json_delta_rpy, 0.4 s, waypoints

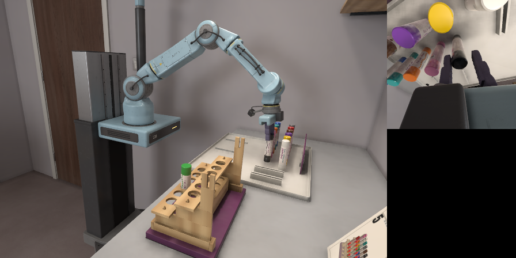R 685 26 112, 14 -3 -99, -20 -98 0, 35. Base. Camera 768 -894 382, -40 87 -28, 90 43 4

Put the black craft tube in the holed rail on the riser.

{"arm": {"position": {"x": -0.6, "y": 0.1, "z": -1.9}, "grip": 0.00}, "base": {"forward": 0.0, "left": -0.2, "turn_left": 0.0}}
